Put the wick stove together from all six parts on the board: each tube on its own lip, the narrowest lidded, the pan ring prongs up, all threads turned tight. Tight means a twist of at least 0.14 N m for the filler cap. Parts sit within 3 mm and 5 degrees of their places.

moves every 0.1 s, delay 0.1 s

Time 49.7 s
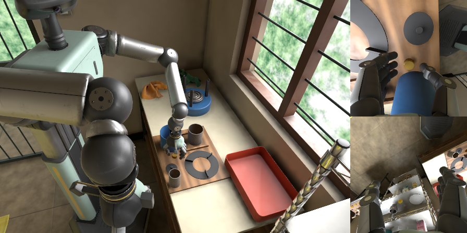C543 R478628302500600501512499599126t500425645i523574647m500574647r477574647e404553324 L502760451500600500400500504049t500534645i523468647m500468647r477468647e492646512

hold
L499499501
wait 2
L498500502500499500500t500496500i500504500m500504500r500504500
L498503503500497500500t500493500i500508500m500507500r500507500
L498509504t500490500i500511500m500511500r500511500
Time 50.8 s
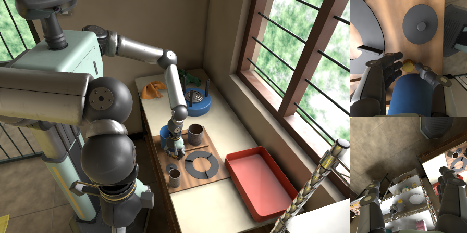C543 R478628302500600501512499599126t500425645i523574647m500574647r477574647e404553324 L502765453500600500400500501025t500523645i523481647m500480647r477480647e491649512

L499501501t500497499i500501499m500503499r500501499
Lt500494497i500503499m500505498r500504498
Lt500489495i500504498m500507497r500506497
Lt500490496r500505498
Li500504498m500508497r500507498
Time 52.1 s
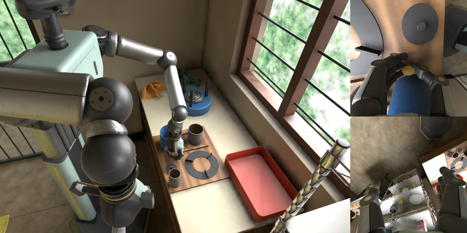C543 R478628302500600501512499599126t500425645i523574647m500574647r477574647e404554324 L502765452500600500400500502019t500519645i523490645m500483647r477484646e491650512

L499460501e506476509
L499451501t500490497e507471509
L499448503500499500500e506469511
L498451509500498500500t500489496i500501499m500508497r500508497e502475516
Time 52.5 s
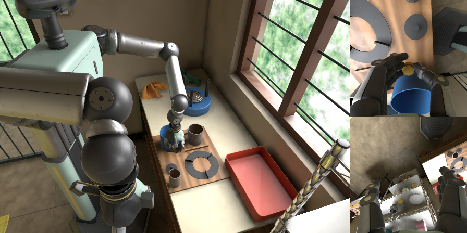C543 R478628302500600501512499599126t500425645i523574647m500574647r477574647e404553324 L502747453500600500400500501017t500518644i523490645m500484647r477483647e493640516

L497456515500496500500t500487495i500502499m500509497r500510497e494496525
L496462527500495500500e484517537
L495469542500495501500e479515545
L495478551500495500500e478500547
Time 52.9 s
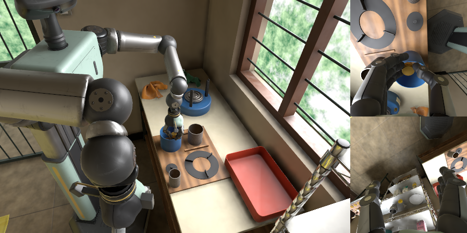C543 R478628301500600501512499599126t500425645i523574647m500574647r477574647e404553324 L501729461500600499400500495016t500518644i523491644m500484647r477483647e490637528

L494485553501495500500e480484544
L493491554501495500500e479472543
L494495554500495500500t500488495e476468541
L494499554500495501500t500492497i500498501m500507498r500508498e471477540
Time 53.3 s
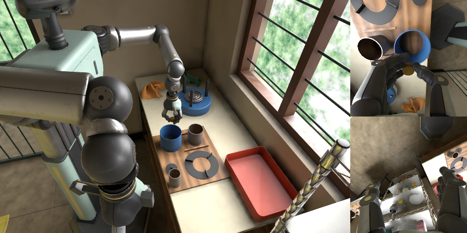C543 R478628302500600501512499599126t500425645i523574647m500574647r477574647e404553324 L499723484501600500401501488016t500518644i523492644m500484647r477483647e481632549

L495502555500495501500e466489538
L496504555500495500500r500508497e463496535
L497506555500495500500e462496532
L498507554500495500500
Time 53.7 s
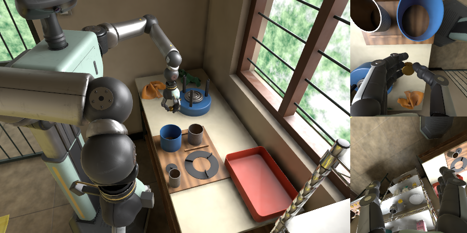C543 R478628302500600501512499599126t500425645i523574647m500574647r477574647e404554324 L497724508500600500402500480017t500518644i523490645m500483647r477483647e466625566

L499508554500495500500
L501510554500495500500
L502511553501495500500
L504512552501495499500
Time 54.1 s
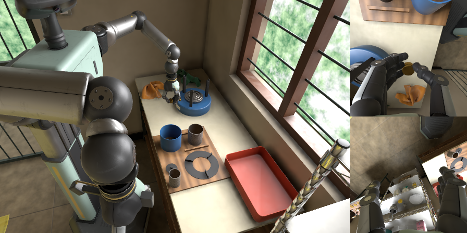C543 R477628302500600501512499599126t500425645i523574647m500574647r477574647e404554324 L497728531499600500404499473017t500518644i523490645m500483647r477483647e450624576

L507514553500495499500
L511515551500495500500m500508497
L515516548500495500500t500492497
L522516538500495499500t500491497
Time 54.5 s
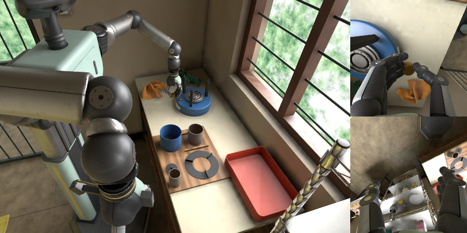C543 R477628302500600501512499599126t500425645i523574647m500574647r477574647e404554324 L501735554499600500406499466017t500518644i523490645m500483647r477483647e443625579

L528515527501496499500t500489496i500501499m500509497r500509497
L522514514501497500500t500488495i500502499r500510496
L510512504
L501508500r500510497
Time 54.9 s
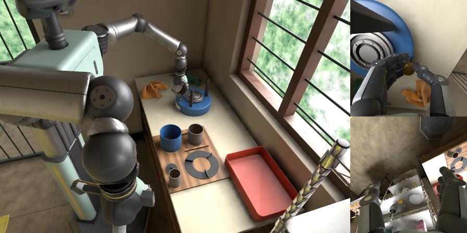C543 R478628302500600501512499599126t500425645i523574647m500574647r477574647e404553324 L511742564499600500408499461016t500518644i523491644m500484647r477484647e449628576

Lt500492498i500499501m500507498r500507498
hold
Lm500507497r500508497
Lt500492497i500499500
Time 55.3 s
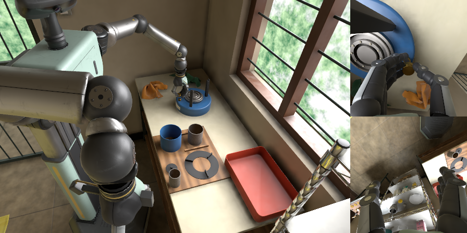C543 R477628302500600501512499599126t500425645i523574647m500574647r477574647e404553324 L511743564500600500408500461017t500518645i523491645m500484647r477483647e450629575

hold
L500499499
L500499498
hold
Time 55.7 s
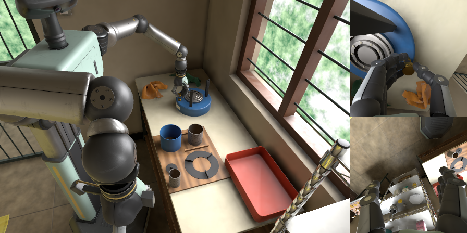C543 R478628302500600501512499599126t500425645i523574647m500574647r477574647e404553324 L511744564500600500408500461017t500518645i523490645m500484646r477484647e451629575

hold
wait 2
L499500500
L500502500
L501503501
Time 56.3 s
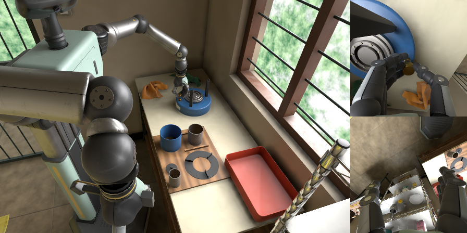C543 R478628302500600501512499599126t500425645i523574647m500574647r477574647e404553324 L511744563500600500408500461017t500518645i523490645m500484646r477484647e451629575

L500504501
L499504501
L499504500
L499504499
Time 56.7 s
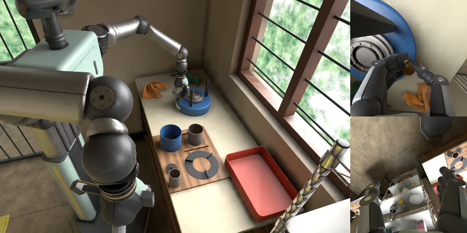C543 R478628302500600501512499599126t500425645i523574647m500574647r477574647e404553324 L512746564500600500408500461017t500518645i523490645m500484646r477484647e452630574

L499504499
L499504500
L499504500
L499504500
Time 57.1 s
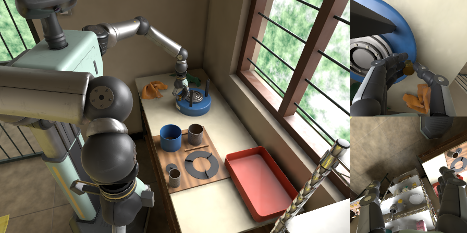C543 R478628302500600501512499599126t500425645i523574647m500574647r477574647e404553324 L512748564500600500408500461017t500518645i523490645m500484646r477484647e453631574

L499504500
L499505500
L499504499
L499504499
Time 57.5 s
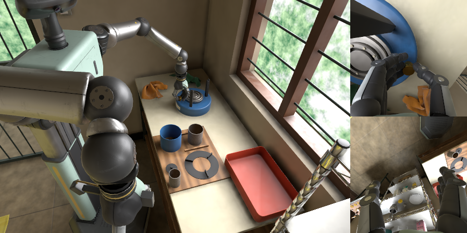C543 R478628302500600501512499599126t500425645i523574647m500574647r477574647e404553324 L512751564500600500408500461017t500518645i523490645m500484646r477484647e453632573

L499504500
L499504500e505500497
L499498500t500490497i500501500e501500499
L499498500t500490496m500507498r500509497
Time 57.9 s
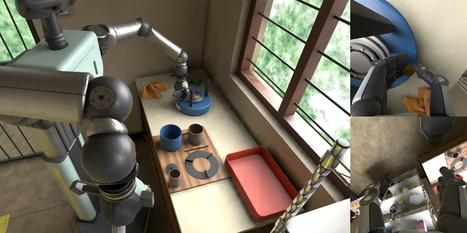C543 R477628302500600501512499599126t500425645i523574647m500574647r477574647e404553324 L512752564500600500408500461016t500518644i523490645m500484646r477483646e454632573

hold
hold
hold
hold
L497499499500513500500t500492497i500499500m500506498r500508497
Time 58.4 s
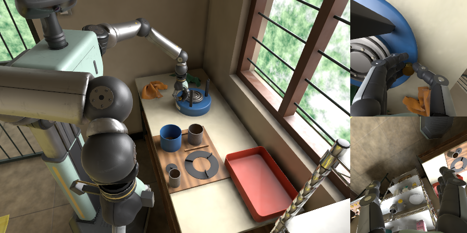C543 R478628302500600501512499599126t500425645i523574647m500574647r477574647e404553324 L512752564500600500408500461016t500518644i523491645m500484646r477483647e454633573

L495499499500528499500
L494500499500541499500
L493500500500550500500m500507498r500509497
L492499501500555500500t500490497i500501500m500508498
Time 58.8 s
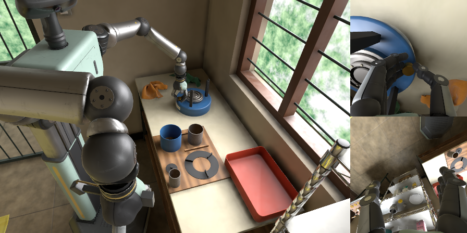C543 R478628302500600501512499599126t500425645i523574647m500574647r477574647e404553324 L510752563500600500400500506016t500518644i523490645m500484646r477483646e453632573

L492500503500557500500t500489496i500502499m500509497r500510497e500495501
L493500504500557499500t500488495r500511496e501494501
L494500505500556499500t500489496e502494500
L495500506500556500500
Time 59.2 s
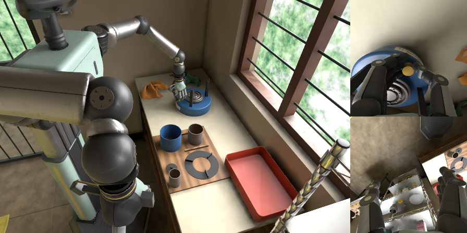C543 R478628302500600501512499599126t500425645i523574647m500574647r477574647e404554324 L508752565500600500438500579016t500517644i523491644m500484647r477483647e452630574

L496500507501557500500
L498500507501556499500
L499500507500557499500
L501500507500556500500
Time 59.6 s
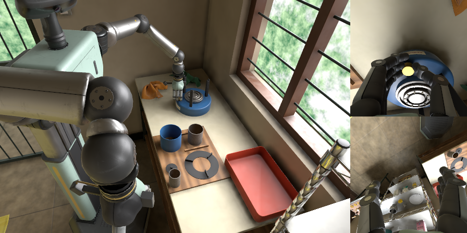C543 R478628302500600501512499599126t500425645i523574647m500574647r477574647e404553324 L508752567500600500518500598016t500517644i523492644m500484646r477483647e453628574

L502501506501556500500
L503501505501556499500
L504500505500554499500e505502497
L503501504500545500500e504504497
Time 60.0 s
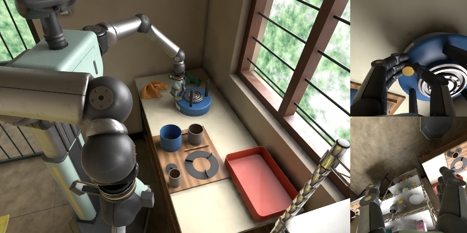C543 R478628302500600501512499599126t500425645i523574647m500574647r477574647e404553324 L509752570500600500585500552016t500517644i523492644m500484646r477483647e454627573

L503501502501535500500e505501496
L501500502501520499500
hold
L499500501500501500500
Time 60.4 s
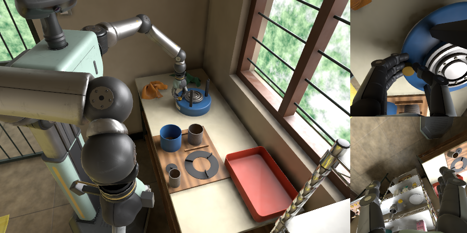C543 R478628302500600501512499599126t500425645i523574647m500574647r477574647e404553324 L510752570500600500599500512015t500517644i523492644m500484646r477483646e455628573

hold
hold
L500500498500499500500t500492497m500506498r500509497
L500499495500498500500t500497499m500502499r500503499
L500499495500497500500t500501500m500499500r500499500
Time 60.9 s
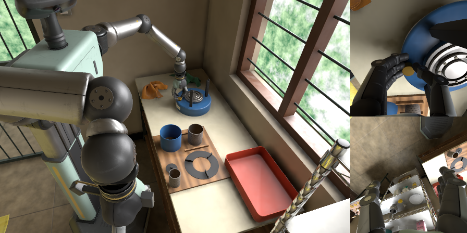C543 R478628302500600501512499599126t500425645i523574647m500574647r477574647e404553324 L510752570500600500599500512016t500517644i523492644m500484646r477483646e456628573

L499499496500493500500i500499500
L498499496500480500500i500498500m500499500r500499500
L497499496500465500500t500501500m500499500r500499500
L496499495500454500500t500502500i500496501m500497500r500497500
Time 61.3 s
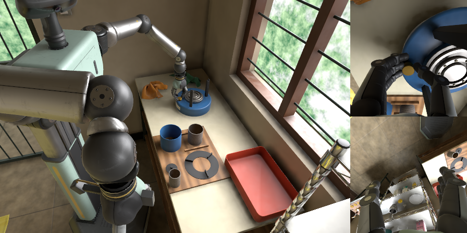C543 R478628302500600501512499599126t500425645i523574647m500574647r477574647e404553324 L510752569500600500596500526020t500519645i523491644m500482647r477481647e455628573

L496499495499448500500t500504500i500495501m500496500r500496500
L496499496499446500500t500503499i500496500
L497499496500445500500t500502499r500498500e500501500
L498499496500446500500t500501500m500500499
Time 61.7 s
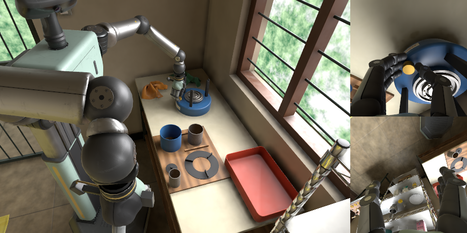C543 R478628302500600501512499599126t500425645i523574647m500574647r477574647e404553324 L509752568500600500554500584027t500523645i523487645m500478647r477478647e452630574

L499499495500446500500t500499500i500498501
L499499496499445501500t500499501i500494502m500501500
L501499496499446501500t500500501i500493502m500499501
L502499496500446500500
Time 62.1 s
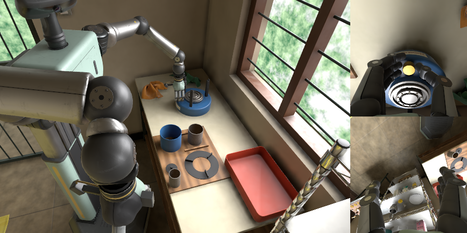C543 R478628302500600501512499599126t500425645i523574647m500574647r477574647e404553324 L508752566500600500475500597028t500524644i523484645m500478646r477477647e452631574

L502499496500447500500i500496501
L502499497500446500500
L503499498500445501500e504503497
L504499499499446501500
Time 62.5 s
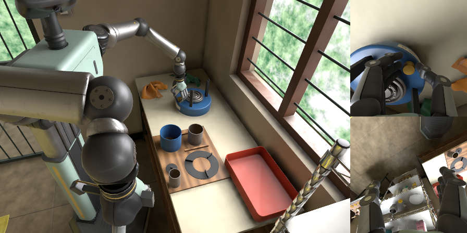C543 R478628302500600501512499599126t500425645i523574647m500574647r477574647e404553324 L510752564500600500413500549029t500524645i523479646m500477647r477477647e451633574

L505499500500447500500
L503500501500456500500
L501500501500467500500
L500499500500482500500
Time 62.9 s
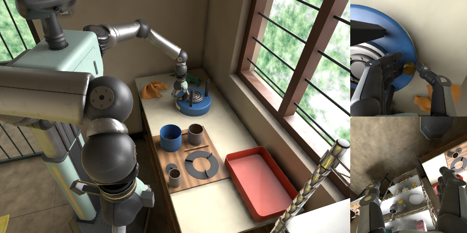C543 R478628302500600501512499599126t500425645i523574647m500574647r477574647e404554324 L512752564500600500403500476029t500524645i523478647m500477647r477478647e452635573

L499499500500494500500
hold
hold
hold
hold
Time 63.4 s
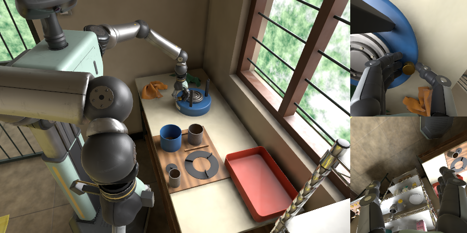C543 R478628302500600501512499599126t500425645i523574647m500574647r477574647e404554324 L512752564500600500408500461029t500524645i523478647m500477647r477478647e452635573

hold
L498499500
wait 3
L499499500t500496500i500504500m500504500r500504500
Lt500494500i500505500m500506500r500505500
L499499500500501500500i500505500r500505500
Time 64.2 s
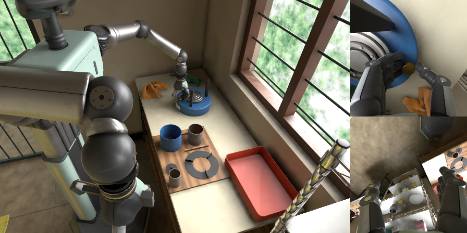C543 R478628302500600501512499599126t500425645i523574647m500574647r477574647e404554324 L511752565500600500408500461027t500523645i523479647m500479647r477479647e452635573

L499499500500502500500t500499500i500505500m500506500r500505500
L498499500500504499500t500496499i500501500m500503499r500501500
L498499500500508499500t500490497i500503499m500505498r500503499
L497499500500521500500t500484494i500505498m500507497r500505498
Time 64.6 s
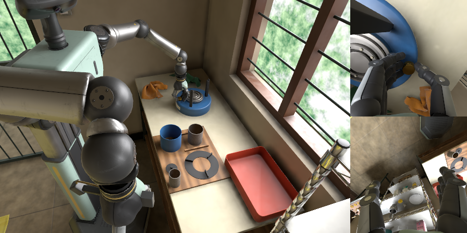C543 R478628302500600501512499599126t500425645i523574647m500574647r477574647e404554324 L511752564500600500406500466023t500521646i523484647m500481648r477483647e452635574

L496499500500535500500t500484493i500506497m500509496r500506497e504496499
L495499500501546500500t500484493i500506498m500511496r500508497e504494499
L495499501501551499500t500486494
L496499502500553499500i500502500
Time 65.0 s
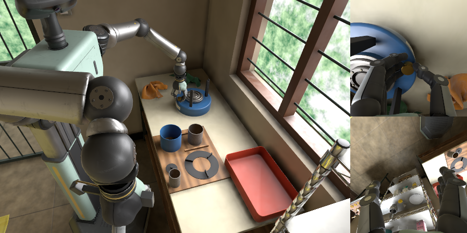C543 R478628302500600501512499599126t500425645i523574647m500574647r477574647e404553324 L510752564500600500402500520019t500518644i523490644m500481647r477483646e452634574

L496498502500554500500t500488496i500500501m500511497
L496498503500554500500t500486495i500500501
L497499503500554499500i500500499m500512497
L497499503500553499500i500501499e504494499
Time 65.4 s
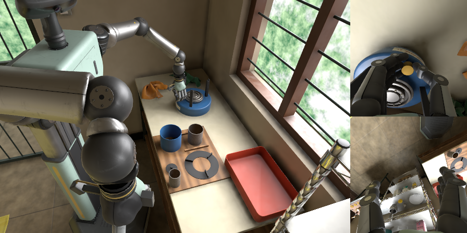C543 R478628302500600501512499599126t500425645i523574647m500574647r477574647e404553324 L508752566500600500447500585019t500517645i523491645m500481647r477483646e451632574

L498498503501553500500
L499499503501554500500t500488496i500499501m500510497
L500499503500554499500t500489496i500498501r500507498
L500498502500554499500t500491497m500509497
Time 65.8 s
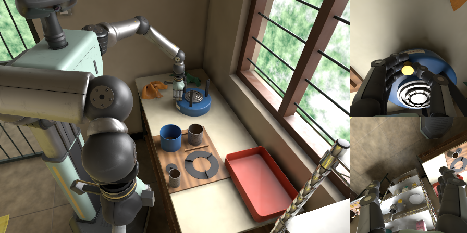C543 R478628302500600501512499599126t500425645i523574647m500574647r477574647e404553324 L508752568500600500523500597019t500518645i523491644m500481647r477483646e452630574

L501499502500554500500t500489496
L502499501500554500500t500487495i500501500m500510497r500508498
L502499501500552499500t500485494e509494496
L502499500500544499500
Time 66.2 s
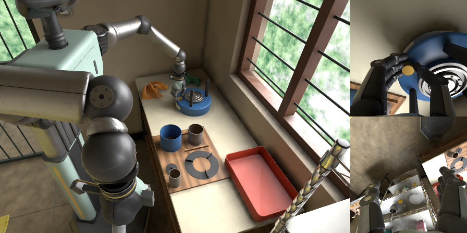C543 R478628302500600501512499599126t500425645i523574647m500574647r477574647e404553324 L510752569500600500586501551019t500518645i523490645m500482647r477484646e454629574

L501498499501534499500r500508497
L499499498501519500500m500510496
L498499498500506500500
hold
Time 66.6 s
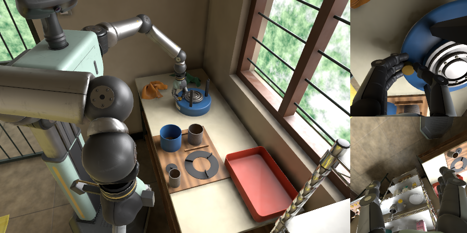C543 R478628302500600501512499599126t500425645i523574647m500574647r477574647e404554324 L511752569500600501599500512018t500518645i523491645m500482647r477484646e456627573

hold
Lt500489496m500508498r500506498
L498499498500498500500t500496499m500503500r500502500
L498499498500497500500t500501500m500499500r500499500
L498499498500493500500i500499500
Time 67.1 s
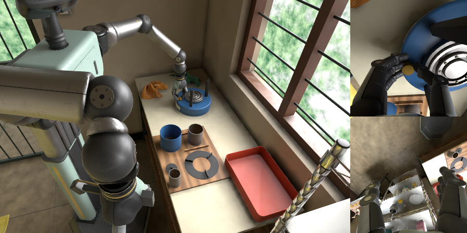C543 R478628302500600501512499599126t500425645i523574647m500574647r477574647e404554324 L511752569500600500599500513020t500519645i523491645m500481647r477483647e456627573

L497499498500480500500i500498500m500499499
L496499498500465500500t500500499r500499500
L495499498500453501500t500502499i500496500m500497499r500497499
L495499498500448501500t500504499i500491501m500495500r500495500
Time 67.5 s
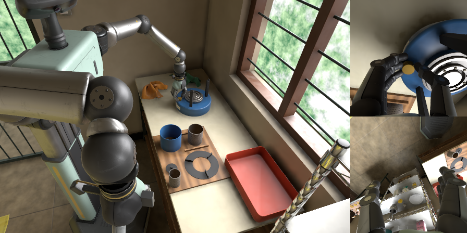C543 R478628302500600501512499599126t500425645i523574647m500574647r477574647e404554324 L510752569500600500587500549024t500521645i523489645m500480647r477482647e454628573

L495499497500447500500t500504499i500490501m500496500
L496499497500445500500t500503500i500492502m500499501
L497499496499446500500t500501500i500495501m500501500e501502500
L499499495499447500500i500497501
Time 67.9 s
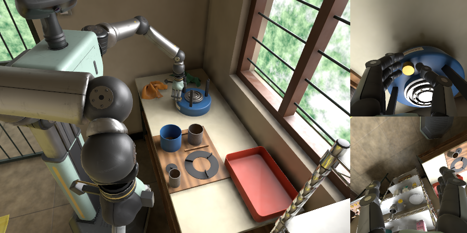C543 R477628302500600501512499599126t500425645i523574647m500574647r477574647e404554324 L508752567500600500525500597031t500525645i523480646m500476647r477478646e452630574

L501499495500446500500t500499500
L500500496500445501500
L501499497500446501500
L502499497500446500500
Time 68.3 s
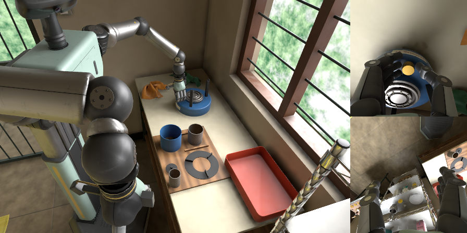C543 R478628302500600501512499599126t500425645i523574647m500574647r477574647e404554324 L509752565500600500447500585030t500525645i523478646m500477647r477478646e452632574

L503499497500446500500
L503499498499446500500
L503499499499445500500e503503498
L503499500500448500500
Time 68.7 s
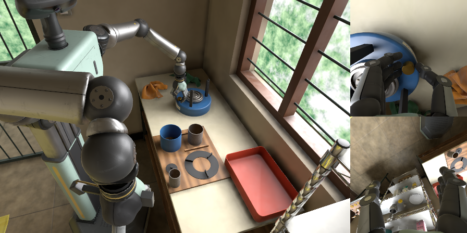C543 R478628302500600501512499599126t500425645i523574647m500574647r477574647e404554324 L510752564500600500402500521030t500524645i523478647m500477647r477478646e451634574

L504499500500456500500
L501500501500467501500
L500499501500482500500
hold
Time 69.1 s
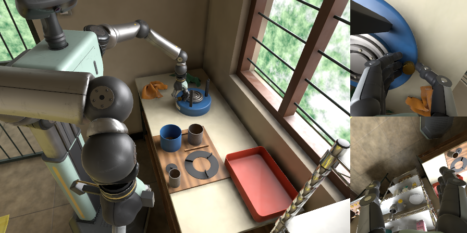C543 R478628302500600501512499599126t500425645i523574647m500574647r477574647e404554324 L511753565500600500407500463029t500524645i523478647m500477646r477478646e452635573

L499499500500499500500
hold
hold
Lt500499500i500502500m500501500r500501500
L499499500500501500500t500496500i500505500m500505500r500505500
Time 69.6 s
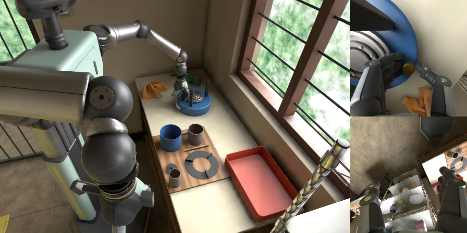C543 R478628302500600501512499599126t500425645i523574647m500574647r477574647e404554324 L511753565500600500408500461029t500524645i523478647m500477646r477478646e452635573

hold
L498500500500502500500t500496500i500505500m500505500r500505500
L498500500500504499500t500501500i500505500m500499500r500505500
L498499499500508500500t500497499i500501499m500502499r500501499
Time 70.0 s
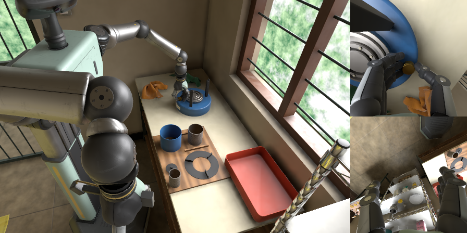C543 R478628302500600501512499599126t500425645i523574647m500574647r477574647e404554324 L511753565500600500407500463024t500522645i523483647m500480647r477483646e452635573

L497499499500521500500t500492497i500503499m500505498r500502499
L496499499500535500500t500486495i500504498m500509498r500504498
L495499500500546499500t500491497i500502499m500507498r500503499e503495500
L495499500500551499500i500502499m500508498r500504498
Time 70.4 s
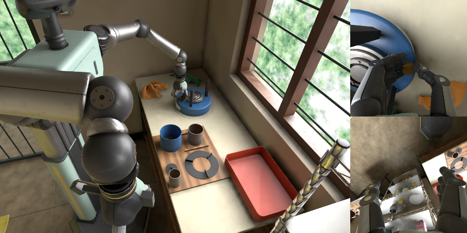C543 R478628302500600501512499599126t500425645i523574647m500574647r477574647e404554324 L510753564500600500400500501021t500519644i523487645m500480647r477484646e452635574

L495499501500553499500t500492498i500501500r500505499
L495499501500554500500
L496499502501554500500t500490497i500502500m500509498r500506499
L496499502501555499500t500489496i500502499m500510497r500507498
